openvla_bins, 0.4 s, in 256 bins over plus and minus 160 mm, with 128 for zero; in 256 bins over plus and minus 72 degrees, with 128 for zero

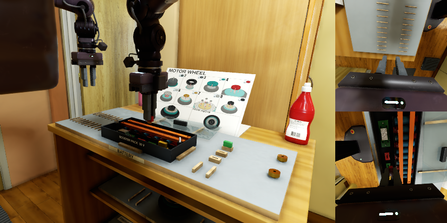R -52 10 596, -3 96 27, 59 -20 79, 10. L -316 -114 845, -3 97 26, -59 19 -79, 23. Base. Camera 280, 3 -96 -26

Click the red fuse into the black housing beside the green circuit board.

110 154 138 128 128 128 1 128 128 128 128 128 128 54 128 128 128
